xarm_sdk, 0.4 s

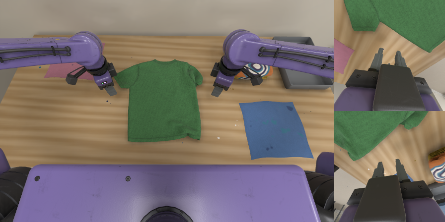R 434 -193 134, 1 0 -100, 91 -41 1, 36. L 445 220 120, 2 0 -100, -92 -40 -2, 36. Base. Head 0 66. Camera 110 0 654, 41 0 -91, 0 -100 0
right.set_servo_cartesian([433.7, -193.1, 134.0, 179.2, -0.3, 65.8])
right.set_gripper_position(324)
left.set_servo_cartesian([445.1, 220.3, 120.5, -178.8, -0.5, -66.5])
left.set_gripper_position(329)
base.move(0.0, 0.0, 0.0)
head.move(0.1, 66.1)

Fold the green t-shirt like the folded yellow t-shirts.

right.set_servo_cartesian([369.7, -168.2, 112.2, 180.4, 0.1, 77.8])
left.set_servo_cartesian([368.0, 191.8, 103.7, -179.9, 0.1, -78.4])
head.move(0.1, 65.9)
